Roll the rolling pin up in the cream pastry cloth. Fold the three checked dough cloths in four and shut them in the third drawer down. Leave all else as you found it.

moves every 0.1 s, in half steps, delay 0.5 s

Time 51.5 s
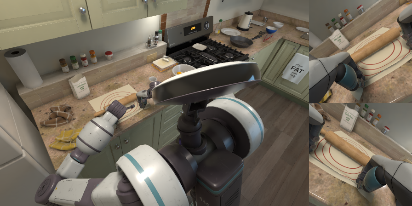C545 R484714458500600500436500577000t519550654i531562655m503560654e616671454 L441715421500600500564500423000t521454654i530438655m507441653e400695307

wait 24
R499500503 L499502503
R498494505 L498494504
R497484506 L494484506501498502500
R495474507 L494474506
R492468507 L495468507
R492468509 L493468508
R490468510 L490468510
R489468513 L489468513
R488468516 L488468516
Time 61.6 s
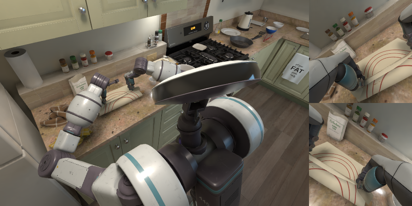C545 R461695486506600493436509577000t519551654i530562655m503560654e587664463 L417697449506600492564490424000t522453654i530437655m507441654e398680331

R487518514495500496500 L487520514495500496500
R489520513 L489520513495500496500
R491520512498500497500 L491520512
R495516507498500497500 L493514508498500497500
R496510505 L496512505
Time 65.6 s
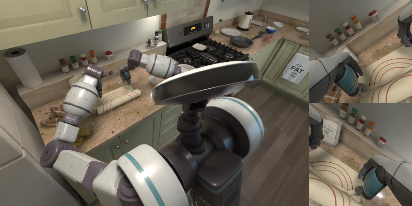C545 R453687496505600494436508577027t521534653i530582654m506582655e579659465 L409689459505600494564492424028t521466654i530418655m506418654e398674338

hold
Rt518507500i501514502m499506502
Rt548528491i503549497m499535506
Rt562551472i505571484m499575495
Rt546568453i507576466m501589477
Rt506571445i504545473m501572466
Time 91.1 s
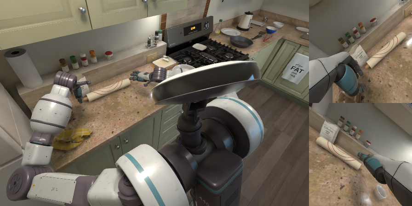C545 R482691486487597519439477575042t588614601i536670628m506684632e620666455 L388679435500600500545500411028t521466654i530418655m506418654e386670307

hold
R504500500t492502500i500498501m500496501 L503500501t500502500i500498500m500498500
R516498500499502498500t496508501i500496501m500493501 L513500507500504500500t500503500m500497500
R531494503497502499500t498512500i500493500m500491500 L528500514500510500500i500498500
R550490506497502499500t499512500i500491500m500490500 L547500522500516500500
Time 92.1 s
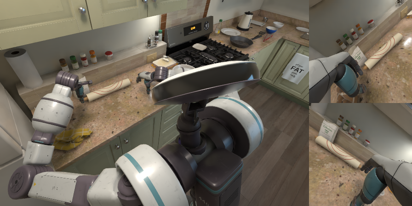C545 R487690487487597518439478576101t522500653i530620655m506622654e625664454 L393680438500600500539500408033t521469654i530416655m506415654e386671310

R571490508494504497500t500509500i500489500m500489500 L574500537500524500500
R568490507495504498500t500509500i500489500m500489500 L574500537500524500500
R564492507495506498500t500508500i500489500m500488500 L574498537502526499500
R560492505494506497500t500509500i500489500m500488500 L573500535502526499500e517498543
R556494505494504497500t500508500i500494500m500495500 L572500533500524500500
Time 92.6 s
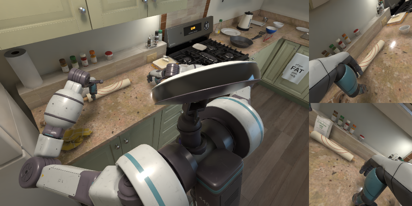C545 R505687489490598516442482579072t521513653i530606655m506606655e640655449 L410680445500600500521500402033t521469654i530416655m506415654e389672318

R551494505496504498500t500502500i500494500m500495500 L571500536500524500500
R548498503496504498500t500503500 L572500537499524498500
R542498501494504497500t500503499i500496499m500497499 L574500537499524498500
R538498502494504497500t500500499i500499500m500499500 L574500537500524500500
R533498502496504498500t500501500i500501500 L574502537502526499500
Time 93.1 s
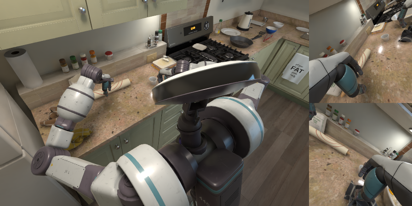C545 R524685490493599511445487583040t521528653i529588655m506587655e657641440 L431679455499600500497500400033t521469654i530416655m506415654e395673332

R530500499497504499500i500501500 L572502537502526499500
R530502499497506499500 L574504537500526500500
R530502499496506498500 L575504536500526500500
R528504500496504498500 L576506537500526500500
R525504500497504499500 L576510537502524499500e537494548
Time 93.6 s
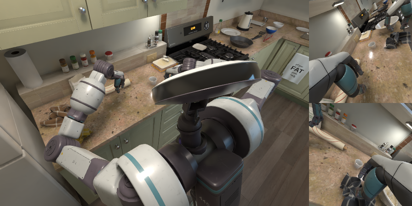C545 R535684491496600507448492585034t521530653i529584655m506585655e664633435 L450680465500600500474500403033t521469654i530416655m506415654e402672346

R523504501497504499500 L576512537502524499500
R522504499497504499500 L575512536500526500500
R522506499496504498500 L575512538500526500500
R521508500496504498500 L573516539502526499500
R519508501497504499500 L572518537502524499500
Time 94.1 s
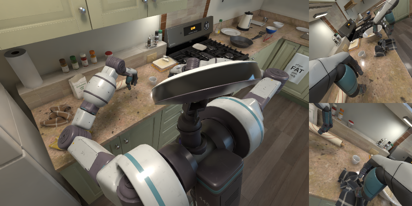C545 R541685490497600505451495587034t521531653i529585654m506585655e667629432 L467681474500600500455500411033t521469654i530416655m506415654e410672357

R516508500499504498500 L569518537500524500500
R514508497499504498500 L567518538500526500500
R511510496497504499500 L565522537502526499500
R510510497497506499500 L563524538502524499500e542472541
R507512496497506499500 L558528538500524500500e532452540
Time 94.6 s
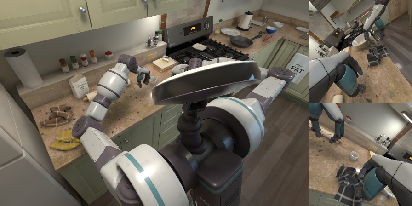C545 R547687490499600502454498589034t521531653i529585654m506585655e670625429 L487684484500600500435500424033t521469654i530416655m506415654e422670370

R504514495499506498500 L551530538501524502500e528444537
R503520494499506498500 L546540532502520499500e528454533
R503522494500506500500 L538542527502516499500e524460526
R502520496 L527538519502512499500e519468521
R501514497500504500500 L519528512502510499500e515478514
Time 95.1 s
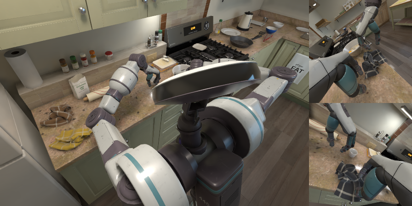C545 R550689489500600500459500591034t521531653i529585654m506585655e671623427 L505691495500600500418500442033t521469654i530416655m506415654e437664384

L508512507
hold
R500500500 L498500501
hold
L500502500
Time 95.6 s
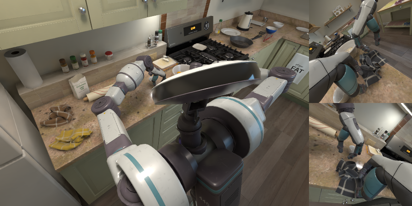C545 R551694488500600500463500593034t521531653i529585654m506585655e671624427 L514700501500600500411500455033t521469654i530415655m506415654e444654391

L500506500e497494502
L500514500e497490502
L502522499e497492502
L504528500e498496501
L503534501e498494501
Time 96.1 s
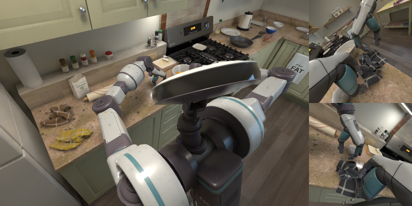C545 R551694488500600500463500593034t521531653i529585654m506585655e671624427 L515701501500600500411501455033t521469654i530415655m506415654e444654391

L503532501e498492501
L502532499e500500500
L502530499
L502522499
L503516501
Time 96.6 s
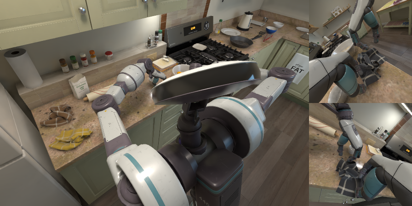C545 R551695488500600500463500593034t521531653i529585654m506585655e671624427 L515706501500600500411500455033t521469654i530415655m506415654e443652391

hold
hold
hold
hold
L500504500
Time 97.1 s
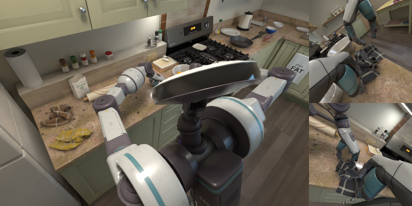C545 R551694488500600500463500593034t521531653i529585654m506585655e671624427 L516713501500600500411501455033t521469654i530415655m506415654e444653391

L500506500
L500508500
L500506500
L500508500
L500508500
L500508500
Li500499500
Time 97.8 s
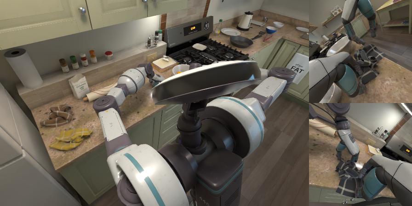C545 R551694488500600500463500593034t521531653i529585654m506585655e671624427 L516715501500600500411501455033t521469654i530415655m506415654e444654391

L500508500
hold
hold
Lt500497500i500501500m500502500
Lt500494500i500504500m500505500
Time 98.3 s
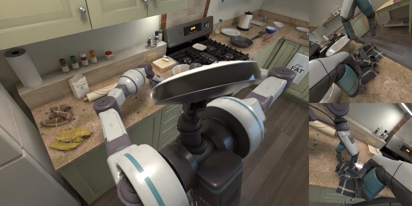C545 R551694488500600500463500593034t521531653i529585654m506585655e671624427 L516716501501600501411501455033t521469654i530416655m506415654e445655391

hold
Lt500493499i500504500m500505500
L501506502t500493499i500505500m500505500
Lt501493499m500505500
L500506500i500504500m500505500
R500500500 Lt500497500i500505500m500505500
L497508499t500497500m500505500
Lt500497500i500505500m500505500
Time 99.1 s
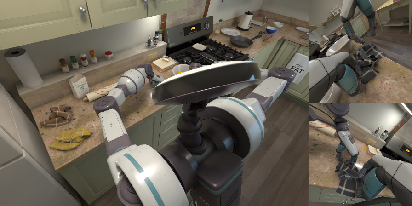C545 R551694488500600500463500593034t521531653i529585654m506585655e671624428 L516715501500600500411500455027t521467654i530419654m506420654e445655391

Lt500496500i500505500m500505500
Lt500496500i500505500m500505500
Lt500496500i500505500m500505500
Lt500496500i500505500m500505500
L497508499t500495500i500506500m500506500
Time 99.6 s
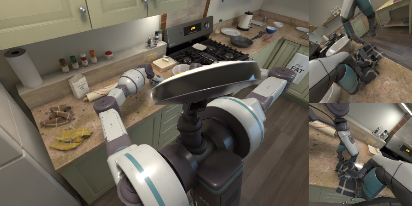C545 R551694488500600500463500593034t521531653i529585654m506585655e671624427 L516716501501600501411501455011t521459653i530426654m506429655e445655391

Lt500495500i500501500
Lt500494499
L497508499t501491497i500508497m500504498
Lt502478492i499517494m500508495
Lt504467486i499525490m501512493
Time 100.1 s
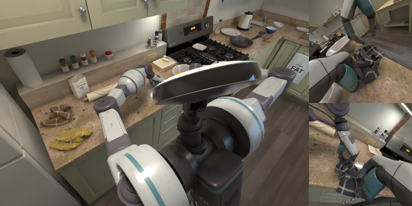C545 R551694488500600500463500593034t521531653i529585654m506585655e671624427 L516715501501600501411501455001t521455653i530432655m506436655e445655391

Lt505464484i499525489m501513493
hold
Li499525488
Lt505464484
hold
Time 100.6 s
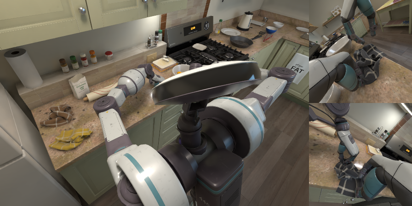C545 R551694488500600500463500593034t521531653i529585654m506585655e671624427 L516715501501600501411501455000t521453654i529434655m505438655e445655391

hold
hold
L500508500
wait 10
L498496501
L497490499
L495478498498500501500
L492470498e488468502
L489466497498498501500e482454501
L487470493498496501500e477460497
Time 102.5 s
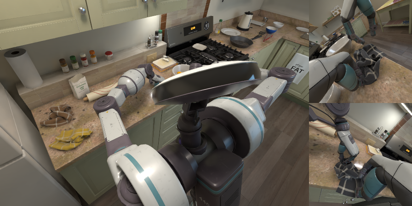C545 R551694488500600500463500593034t521531653i529585654m506585655e671624427 L516715501501600501411501455000t521453654i530435655m503440654e445655391

L486474492500490500500
L482478489500486500500
L476480486500482500500
L472482484500482500500e461496476
L469484481499482498500e460500474
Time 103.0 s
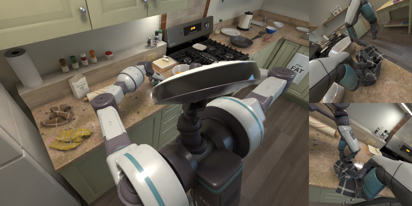C545 R551694488500600500463500593034t521531653i529585654m506585655e671624427 L514709501500600500411500454000t521453654i530435655m503440654e441647391

L468486479499484498500
L462488478500482500500
L460490474500482500500
L460492474500484500500
L463496475500486500500
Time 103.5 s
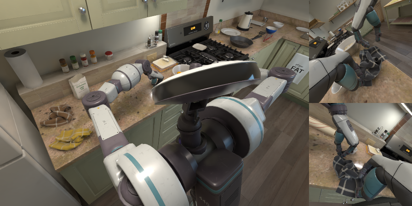C545 R551694488500600500463500593034t521531653i529585654m506585655e671624427 L509704498499600500417499444000t521453654i530435655m503440654e433644387

L470498480500490500500
L478500485497492499500e477490483
L489500493
hold
hold
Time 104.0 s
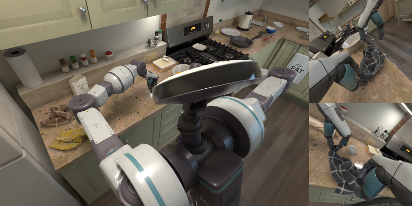C545 R551694488500600500463500593034t521531653i529585654m506585655e671624427 L499701491500600500428500431000t521453654i530435655m503440654e419642378

hold
R496502498500498500500 L492502498501496502500
R491502496500496500500 L485502497501494502500
R487502493500496500500 L475500496502490499500
R483502494500494500500 L467502494502488499500
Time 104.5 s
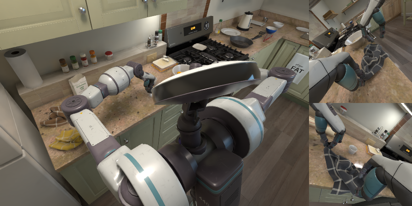C545 R551694488500600500463500593034t521531653i529585654m506585655e671624427 L495700488500600499431499427000t521453654i530435655m503440654e416641376

R480502493500492500500 L458504491500484500500
R479502491500492500500 L458504491500482500500
R478504489500492500500 L457504492500482500500
R478504489500492500500 L457504492500484500500e475490475
R479504491500492500500 L457504492500484500500
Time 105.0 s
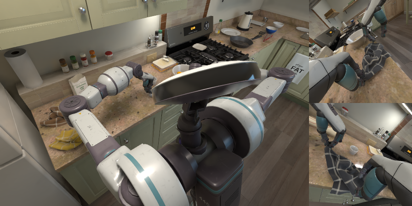C545 R549695487500600500461500592034t521531653i529585654m506585655e670626428 L491700488500600500435500424000t521453654i530435655m503440654e413640373

R477502492500492500500 L455504493501482502500
R477504492500490500500 L456508491501484502500
R479504491498490501500 L454508492500488500500
R479504491498490501500 L457510492500490500500
R479502491500492500500 L457510492500488500500
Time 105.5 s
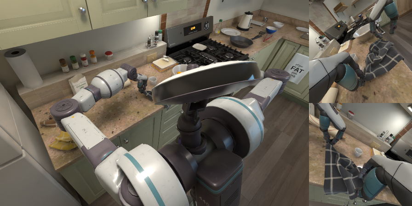C545 R544695485500600500454500589034t521531653i529585654m506585655e668629431 L480701486500600500448500415000t521453654i530435655m503440654e407639367

R479502491500492500500 L458512491500488500500e483498478
R479504491500492500500 L457512492500490500500
R479504491500492500500 L460510495500490500500
R482504492500492500500 L467512494500490500500
R488500495500494500500 L472510495500492500500
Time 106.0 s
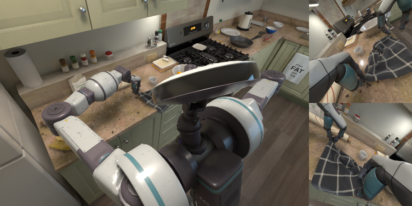C545 R538696483500600499447500585034t521531653i529585654m506585655e665633434 L468703484499600500458500409000t521453654i530435655m503440654e401640361

R492500498500496500500 L479508496
R496500498 L490504499500498500500
hold
R500500500
hold
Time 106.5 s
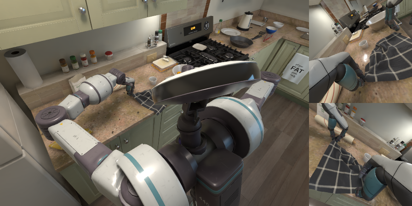C545 R533697481500600500441500581034t521531653i529585654m506585655e662637436 L458706482500600500467500405000t520453654i530435655m503440654e398640356

hold
R493502495 L496500498500498500500
R486502492 L491500496
R478502485 L484500495500496500500
R471502482 L478500494500496500500
R467504478 L476500490500494500500
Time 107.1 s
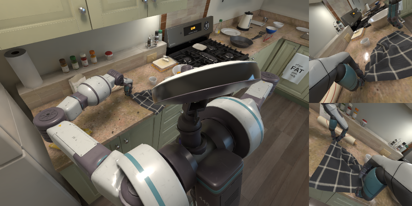C545 R532697480500600500440500580034t521531653i529585654m506585655e662637436 L456707481500600500469500405000t520453654i530435655m503440654e398641355

R464504477 L473500490500494500500e488492484
R462502473 L473498490500494500500
R462502473 L472498491500494500500
R462504473 L473502490500494500500
R460504474e463528521 L473502490500494500500
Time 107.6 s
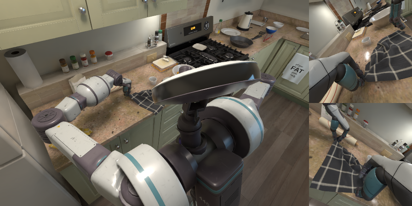C545 R527698477500600500440500580034t521531653i529585654m506585655e658643439 L453707480500600500471500404000t520453654i530435655m503440654e396641353

R460504474 L473500490500494500500
R461504476 L472500491500494500500
R462506473 L472500491500494500500
R463504475 L473500490500494500500
R463504475 L473500490500494500500
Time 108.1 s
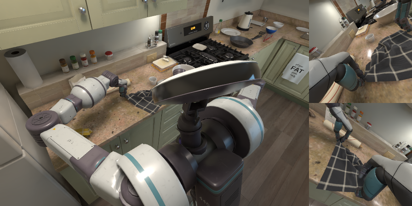C545 R517698470500600500440500580034t521531653i529585654m506585655e649651444 L446707478500600500477500403000t520453653i530435655m503440654e393640348

R460504474 L472500491500494500500
R460502474 L472498491500494500500e489492485
R460502474 L473500490500494500500
R463504475e455522514 L473500490500494500500
R463504475 L473500490500494500500
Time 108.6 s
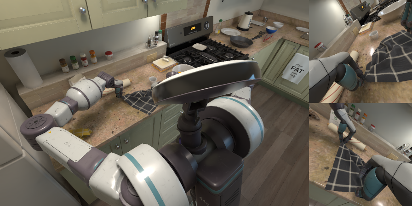C545 R507699464500600500440500580034t521531653i529585654m506585655e638659448 L439707475500600500482500402000t520453653i530435655m503440654e391640344

R466504476 L474500491500494500500
R467504478 L479502491498494501500
R475502484 L483500494
R482502489 L488498495500498500500
R492502493 L494500497500498500500
